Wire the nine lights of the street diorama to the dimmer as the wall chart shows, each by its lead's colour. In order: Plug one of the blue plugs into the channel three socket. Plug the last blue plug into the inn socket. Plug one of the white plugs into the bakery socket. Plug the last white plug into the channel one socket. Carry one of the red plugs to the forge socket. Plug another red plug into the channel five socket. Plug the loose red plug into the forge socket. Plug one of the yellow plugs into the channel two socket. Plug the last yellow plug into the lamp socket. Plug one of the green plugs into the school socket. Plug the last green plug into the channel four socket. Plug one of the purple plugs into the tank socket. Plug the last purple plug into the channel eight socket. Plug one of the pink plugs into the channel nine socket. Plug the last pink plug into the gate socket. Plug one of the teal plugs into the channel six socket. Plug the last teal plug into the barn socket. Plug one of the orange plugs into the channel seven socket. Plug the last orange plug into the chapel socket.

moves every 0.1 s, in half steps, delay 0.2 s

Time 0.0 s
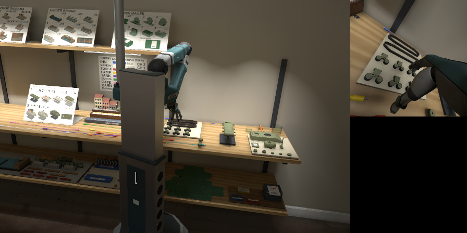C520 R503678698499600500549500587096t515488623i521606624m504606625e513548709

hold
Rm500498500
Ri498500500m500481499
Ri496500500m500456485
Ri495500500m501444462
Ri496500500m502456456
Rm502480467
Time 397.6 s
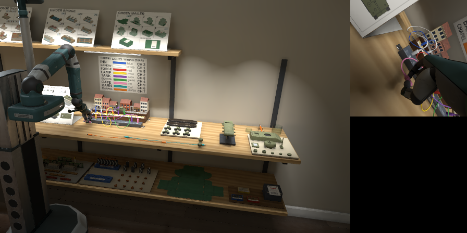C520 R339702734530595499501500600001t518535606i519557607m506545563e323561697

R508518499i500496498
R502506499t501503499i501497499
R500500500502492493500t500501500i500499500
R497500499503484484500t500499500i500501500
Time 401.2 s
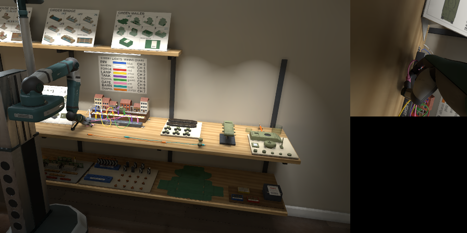C520 R341704736572560534455503589001t517535607i518558607m507545563e323581705

R504450499501504504500t501508496i501494497
R506436493504510511500t501505497i500496498m500500499
R514432491509520524500
R520434486513530536500
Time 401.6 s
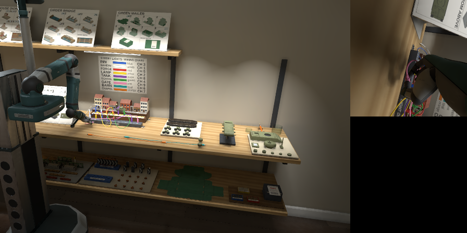C520 R342693735570564532459499591001t517535606i519558607m507545563e323571701

R523440483515536541500
R525444482518538542500
R527448481520540542500
R530452483520540544500
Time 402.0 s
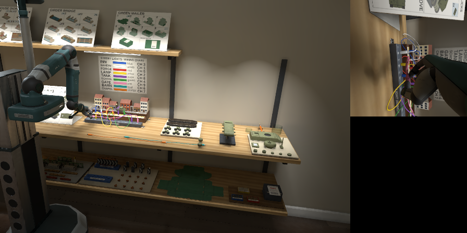C520 R346682731558578525484481597002t517534606i519558607m507545562e325556693

R532454488520540542500
R537458497520540542500
R543462507522540541500
R551466517523540540500
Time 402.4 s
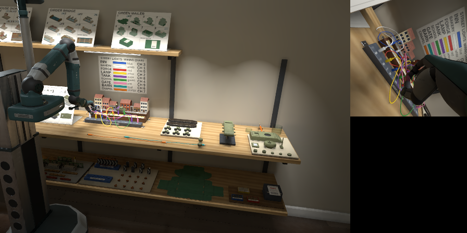C520 R352673729537590523521468592002t517534606i519558607m507545562e326546684

R560472529523540540500
R568476539523540540500
R578478550525540540500t501506497
R585484558525540538500t501507497i501495498
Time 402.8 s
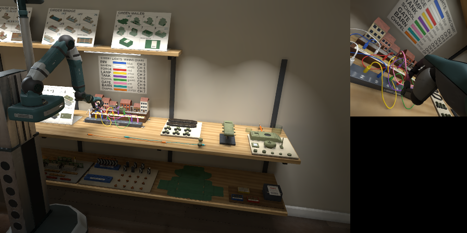C520 R363667736517594531556465575002t517534606i519558607m507545562e329542679

R595488567527538537500t501508496i501494497
R601492571527538537500t501509496i501493496
R604496573528538535500t501510495i501492495
R605500572528536535500t502511495i502491495
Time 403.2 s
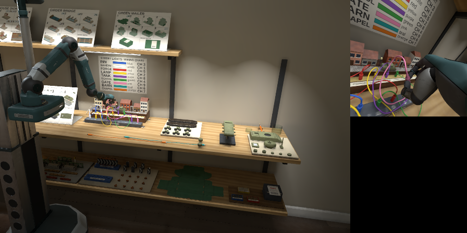C520 R381664750502589546583474548001t517535606i519558607m507545562e335547679

R607506569527536533500
R602518567526534531500
R579548558520524525500
R552574549514516516500
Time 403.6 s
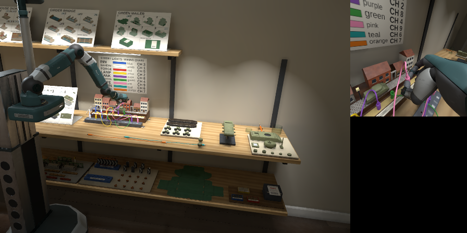C520 R403665767494578563597490521001t517535607i519558608m507545562e343560684

R524584531
R508580516
R500564504
R500546500
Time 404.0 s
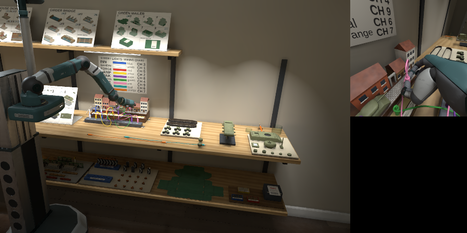C520 R409681775493573568599497514001t517535607i519558608m507545562e348579689

R499524498t501509495i500492496
Rt501506497i500495498
R499502498500500500500t501505497i500496498
hold
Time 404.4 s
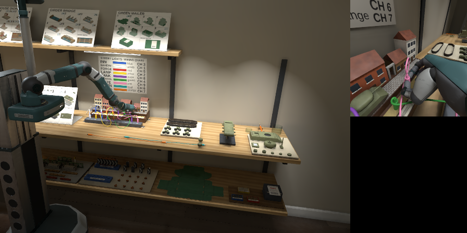C520 R409687775493573568599496514001t517535607i518558608m507545562e348584690

hold
R500504500497498497500
R498510501494494496500
R498512501493494494500
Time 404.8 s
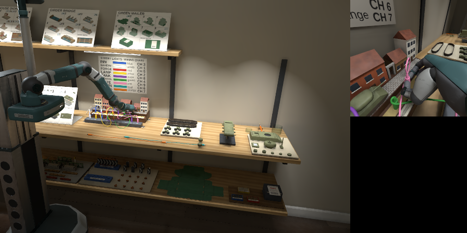C520 R409688775493573567599496515002t518535607i518558608m507545562e349584690

R499510503494494496500
R500506500
hold
hold
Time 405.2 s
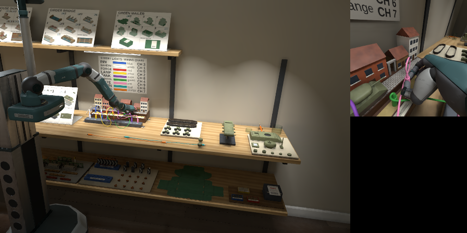C520 R409690775493576564598494519002t518535607i518558608m507545562e349586691

hold
R500506500
R498512501
R498512501
R499510498t500506497i501495498
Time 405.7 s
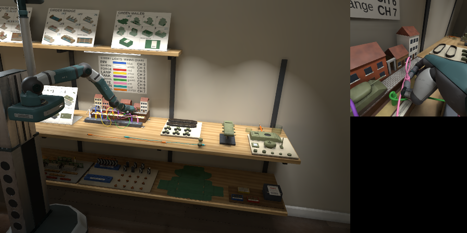C520 R409691775493576564598493518001t518535606i518558608m507545562e349587691

R500508496500500500500t500507497i501494497
R502506495t500508497i501493497
R502506495t500509496i501492496
Rt500510495
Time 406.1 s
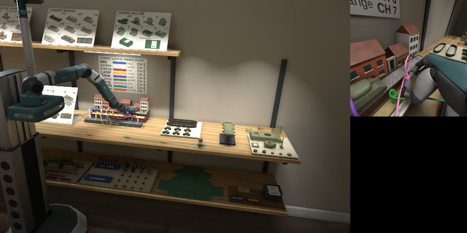C520 R409692775493576564598493518001t519535606i518558608m507545562e349588691

R501504497500500500500t500511494i502491495
hold
Rt500513493i502489494m500500501
Rt501518489i503484490
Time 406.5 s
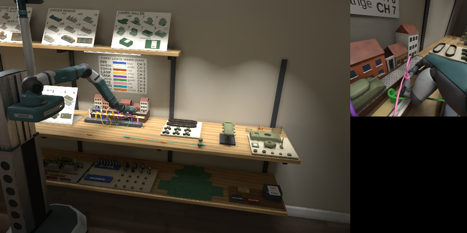C520 R409692775493576564598493518001t519535606i519558608m507545562e349588691

Rt501519489
R502506499
R502508499
R502512499
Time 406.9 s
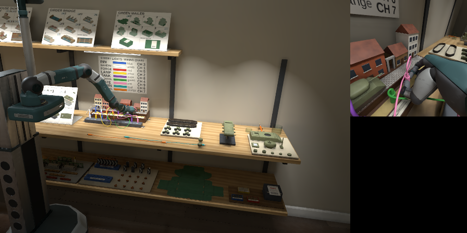C520 R409692774493576564598493518001t519535606i519558608m507545563e349588691

R502514499
R502516499
R501516497
R501518497
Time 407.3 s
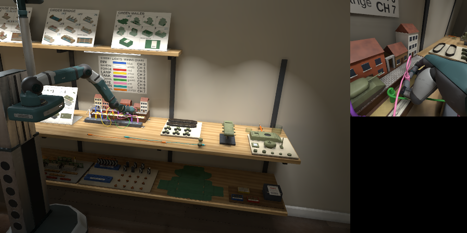C520 R409693774494576565598493518001t520535606i519558607m507545563e349589691

R500520500
R500520500
R499520498
R501520497
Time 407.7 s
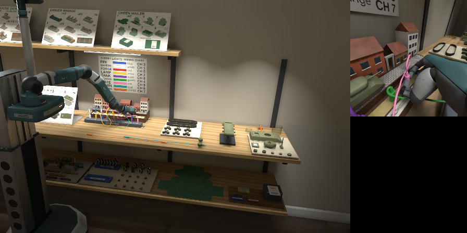C520 R409694774494576565598493518001t520535606i519557607m507545563e349590691

R502518499
hold
hold
R500504500
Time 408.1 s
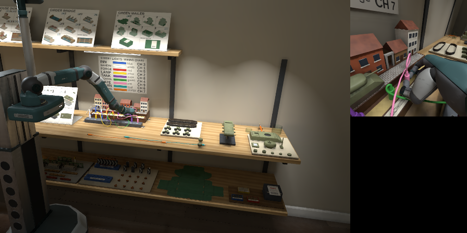C520 R409695774494576565598493518001t520535606i519557607m507545563e349591691

R499498503
R499496503t499513493i502489493m500499502
Rt498502499i500500498m500499507
Rt498494501i499507500m500500508
